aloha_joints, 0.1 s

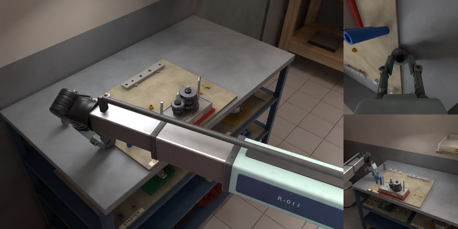R joints -16 88 163 163 -25 -95 14, 807 114 34, 0 -44 -90, -2 90 -44, 37. Torso joints 614. Base. Camera 125 540 826, 50 -55 -66, -73 -68 1
[-0.277, 1.538, 0.163, 0.163, -0.440, -1.659, 0.245, 0.38, 0.614, 0.000, 0.000, 0.000]

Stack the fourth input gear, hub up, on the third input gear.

[-0.277, 1.538, 0.163, 0.163, -0.440, -1.660, 0.245, 0.13, 0.614, 0.000, 0.000, 0.000]
